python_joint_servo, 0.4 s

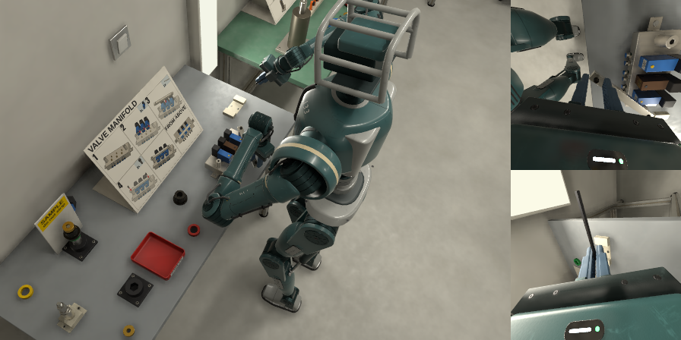R joints 62 77 -93 131 -150 55 -19, 411 -287 121, 57 4 -82, -82 -5 -58, 5. L joints 39 21 -74 125 -133 110 162, 259 33 88, 0 0 -100, 95 -30 0, 26. Torso joints 480. Base. Camera -80 877 1419, 20 -51 -84, -88 -46 7
right.servo_j([1.082, 1.347, -1.622, 2.287, -2.619, 0.954, -0.338])
right.gripper.move(0.005)
left.servo_j([0.684, 0.360, -1.297, 2.176, -2.328, 1.915, 2.823])
left.gripper.move(0.026)
torso.move(0.480)
base.move(0.000, 0.000, 0.000)

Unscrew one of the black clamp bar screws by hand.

right.servo_j([1.081, 1.347, -1.622, 2.286, -2.622, 0.953, -0.337])
right.gripper.move(0.000)
left.servo_j([0.729, 0.347, -1.305, 2.185, -2.317, 1.931, 2.768])
left.gripper.move(0.030)
